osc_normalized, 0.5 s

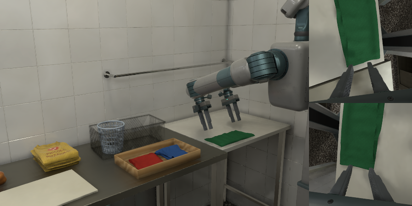R 644 -242 87, -43 -2 -90, 90 3 -43, 46. L 625 33 87, -43 -3 -90, -90 -5 43, 40. Base. Camera -767 1295 710, 83 -51 -24, -53 -85 -2

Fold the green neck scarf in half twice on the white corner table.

[-0.098, 0.091, 0.083, -0.035, -0.171, -0.435, 0.04, -0.069, 0.140, 0.075, 0.008, -0.137, 0.000, 0.38, 0.000, 0.000, 0.000]
